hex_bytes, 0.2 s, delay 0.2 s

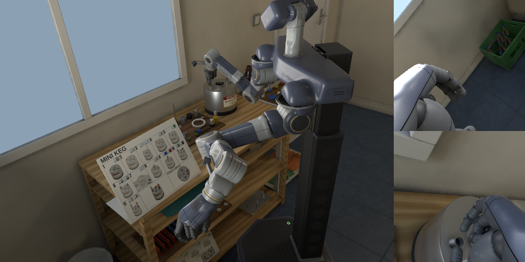R 8 768 1798, 0 100 0, -11 0 99, 13, tips 17 28 106, 17 67 107, 6 43 74, -10 41 66, -22 39 60. L -66 721 622, 0 100 0, 93 0 37, 45, tips 15 -17 124, 24 -76 126, 7 -77 125, -10 -40 66, -21 -39 60. Base. Camera 979, -4 52 85, 100 8 0

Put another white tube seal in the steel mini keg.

85A7A07C280280F9AEDE5800800800800800800800800800800800800800800800800800800800800800899800800800800800800800800800800800800800800800800800800
